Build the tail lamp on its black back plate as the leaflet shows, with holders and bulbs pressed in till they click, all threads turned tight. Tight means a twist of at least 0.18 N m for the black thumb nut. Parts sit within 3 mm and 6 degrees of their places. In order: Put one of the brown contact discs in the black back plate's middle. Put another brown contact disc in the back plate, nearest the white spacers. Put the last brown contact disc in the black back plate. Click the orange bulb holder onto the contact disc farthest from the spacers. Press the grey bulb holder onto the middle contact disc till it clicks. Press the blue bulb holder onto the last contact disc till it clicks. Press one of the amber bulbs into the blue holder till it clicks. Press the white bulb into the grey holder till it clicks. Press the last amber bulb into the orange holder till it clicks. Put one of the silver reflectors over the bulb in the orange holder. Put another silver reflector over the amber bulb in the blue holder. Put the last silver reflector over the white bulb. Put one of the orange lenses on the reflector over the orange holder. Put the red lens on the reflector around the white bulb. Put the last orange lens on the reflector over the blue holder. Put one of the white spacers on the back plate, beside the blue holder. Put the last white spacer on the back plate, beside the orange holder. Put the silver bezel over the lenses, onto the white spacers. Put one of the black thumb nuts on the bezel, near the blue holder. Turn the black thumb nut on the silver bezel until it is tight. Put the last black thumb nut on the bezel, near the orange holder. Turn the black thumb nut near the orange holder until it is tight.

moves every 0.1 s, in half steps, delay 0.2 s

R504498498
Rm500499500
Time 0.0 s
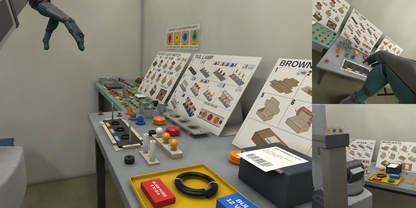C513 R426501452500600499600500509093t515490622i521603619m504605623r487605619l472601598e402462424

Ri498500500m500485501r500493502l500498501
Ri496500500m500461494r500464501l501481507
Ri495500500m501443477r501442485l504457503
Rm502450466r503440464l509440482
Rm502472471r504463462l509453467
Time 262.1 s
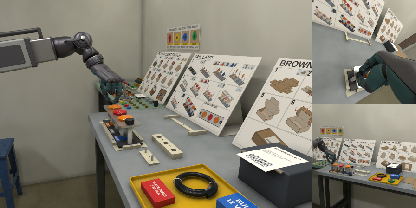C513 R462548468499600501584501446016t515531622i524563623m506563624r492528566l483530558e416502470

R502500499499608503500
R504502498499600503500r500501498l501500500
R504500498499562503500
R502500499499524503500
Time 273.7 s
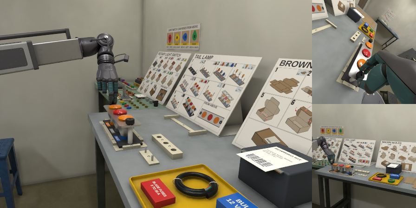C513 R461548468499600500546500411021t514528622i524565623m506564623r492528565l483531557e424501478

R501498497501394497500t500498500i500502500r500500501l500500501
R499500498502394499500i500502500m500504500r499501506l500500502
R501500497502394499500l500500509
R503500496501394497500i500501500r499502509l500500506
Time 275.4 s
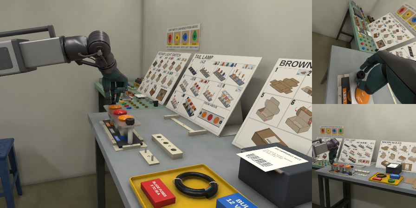C513 R462549468500600500527500596028t515526622i524569623m506569623r491531578l482532570e433502436

Rt500504500i500494499m500496500
Ri499501500m500496500
Rt500499500i499501500m500498500
Rt500504499i499498500m500498499r500500499
Rt501509497i499494499m500496498r500499496l501499497
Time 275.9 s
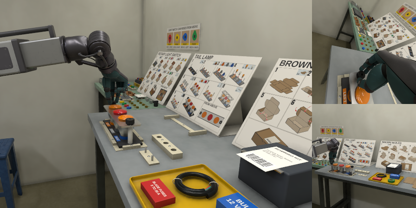C513 R462549468500600500527500596020t515529622i524565623m506564623r491531578l482532570e433502436

R501500497500524500500l502499496
R501500497500568500500t500509498i499494499m500495499r500499496
R499500498500596500500t500509498m500496499r500499496l502499496
R499500498500606500500t501510497i499494499m500495498r500499496l501499496
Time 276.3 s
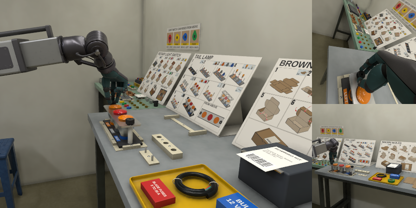C513 R462549468500600500549500587018t515531621i524564623m506564623r492530575l483531566e427502438

R499500498500608500500t502511496i499493498m500494497r500499496l501499496
R500500500500608500500t503513496i499493498m500493497r500499496l501500496
R500500500499606498500t503512496r500499496
R500500500499606498500r500499496l500500498
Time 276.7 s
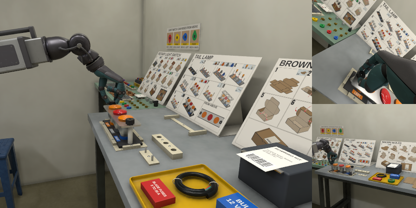C513 R461549468498600500597502524017t514532621i524563623m506564623r492529571l484530561e413503450

R502500499500608500500r500499496l500500498
R502500499498608501500
R502500499498608501500t503512496r500500496l500501499
R502500499498608501500
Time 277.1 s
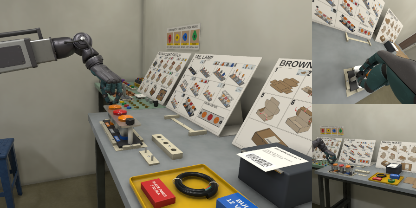C513 R461549468499600501584501446017t514532621i524564623m506564622r492528567l483530558e414502468

R502500499499608503500
R504500498499608503500
R504500498499584503500
R504498498499542503500
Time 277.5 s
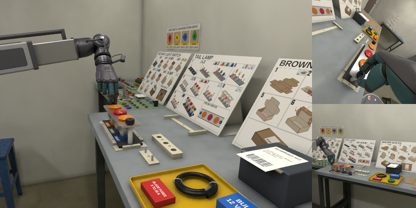C513 R461549468501600501518501402017t515531622i524563623m506563622r492528565l483531557e431502482

hold
R501500497t503510497m500495498r500501498l501500500
Rt502508498i499495499m500496499
R501498497498496501500t501504499i500497500m500498500r500500499
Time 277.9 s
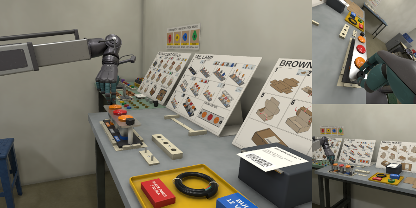C513 R462549468500600500500500400017t515531622i524563623m506563622r492528565l483531557e436502483

R501496497498492501500t500501500i500501500m499500500r500499501l500500501
R500496500501468502500t500500499m500501500
R500496500501428502500i500501500
R499494498502402499500t500500499i500503500m501501500
